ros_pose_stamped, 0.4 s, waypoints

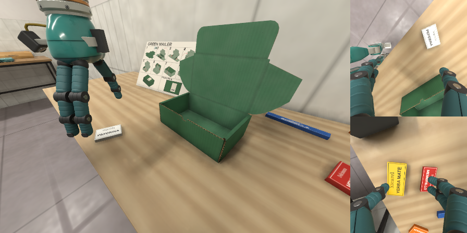R 276 -415 90, 1 3 -100, 82 57 3, 81, tips 0 -50 146, 12 48 147, -12 48 147. L 417 154 152, -1 0 -100, 100 -1 -1, 126, tips 0 75 145, 12 -74 147, -12 -74 147. Base. Head 0 33. Camera 197 0 270, 84 0 -55, 0 -100 0
right_pose: {position: {x: 0.2760, y: -0.4147, z: 0.0900}, orientation: {x: -0.465, y: -0.885, z: -0.016, w: 0.002}}
right_gripper: {position: 0.0809}
right_thumb: {thumb_x: 0.0000, thumb_y: -0.0499, thumb_z: 0.1456}
right_index: {index_x: 0.0115, index_y: 0.0481, index_z: 0.1469}
right_middle: {middle_x: -0.0115, middle_y: 0.0481, middle_z: 0.1469}
left_pose: {position: {x: 0.4173, y: 0.1537, z: 0.1523}, orientation: {x: -0.712, y: -0.702, z: 0.004, w: 0.005}}
left_gripper: {position: 0.1261}
left_thumb: {thumb_x: 0.0000, thumb_y: 0.0752, thumb_z: 0.1452}
left_index: {index_x: 0.0115, index_y: -0.0736, index_z: 0.1470}
left_middle: {middle_x: -0.0115, middle_y: -0.0736, middle_z: 0.1470}
base: {forward: 0.0000, left: 0.0000, turn_left: 0.000}
head: {pan: 0.000, tilt: 0.577}

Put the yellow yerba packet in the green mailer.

right_pose: {position: {x: 0.2580, y: -0.4508, z: 0.0579}, orientation: {x: -0.539, y: -0.842, z: -0.005, w: 0.001}}
right_gripper: {position: 0.0820}
right_thumb: {thumb_x: 0.0000, thumb_y: -0.0504, thumb_z: 0.1455}
right_index: {index_x: 0.0115, index_y: 0.0491, index_z: 0.1469}
right_middle: {middle_x: -0.0115, middle_y: 0.0487, middle_z: 0.1469}
left_pose: {position: {x: 0.4171, y: 0.1536, z: 0.1524}, orientation: {x: -0.712, y: -0.702, z: 0.004, w: 0.006}}
left_gripper: {position: 0.1260}
left_thumb: {thumb_x: 0.0000, thumb_y: 0.0750, thumb_z: 0.1452}
left_index: {index_x: 0.0115, index_y: -0.0740, index_z: 0.1469}
left_middle: {middle_x: -0.0115, middle_y: -0.0739, middle_z: 0.1468}
base: {forward: -0.0001, left: -0.0001, turn_left: 0.000}
